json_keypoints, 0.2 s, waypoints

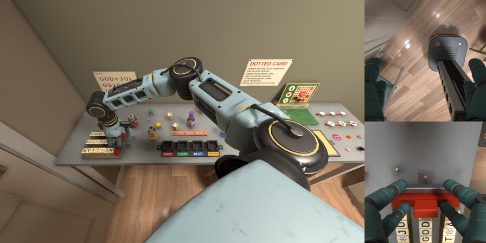R 539 -106 53, 0 0 -100, -71 70 0, 48, tips 19 -32 131, 19 32 131, -19 29 131, -19 -31 131. L 282 259 297, 0 0 -100, 0 -100 0, 112, tips 19 66 131, 19 -66 131, -19 -66 131, -19 66 131. Base. Head -46 50. Camera 107 -54 592, 45 -46 -77, -71 -70 0
{"right": {"points": [538.5, -105.5, 172.6, 562.7, -129.5, 52.6, 514.6, -81.7, 52.5], "thumb": [18.7, -31.8, 131.3], "index": [18.6, 32.2, 130.9], "middle": [-18.6, 29.3, 130.8], "ring": [-18.6, -30.6, 131.1]}, "left": {"points": [282.2, 259.3, 416.9, 281.9, 193.3, 297.0, 281.9, 325.0, 296.8], "thumb": [18.6, 66.1, 131.1], "index": [18.6, -66.1, 131.0], "middle": [-18.6, -66.1, 131.0], "ring": [-18.6, 66.1, 131.0]}, "base": [0.0, 0.0, 0.000], "head": [-0.794, 0.873]}

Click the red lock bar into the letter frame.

{"right": {"points": [537.3, -105.4, 172.4, 562.0, -129.5, 52.5, 513.7, -81.6, 52.2], "thumb": [18.7, -31.9, 131.2], "index": [18.6, 32.3, 130.8], "middle": [-18.6, 31.4, 131.1], "ring": [-18.6, -31.7, 131.5]}, "left": {"points": [281.8, 258.6, 417.0, 281.8, 192.7, 297.1, 281.7, 324.4, 297.0]}, "base": [-0.2, 0.1, 0.000]}
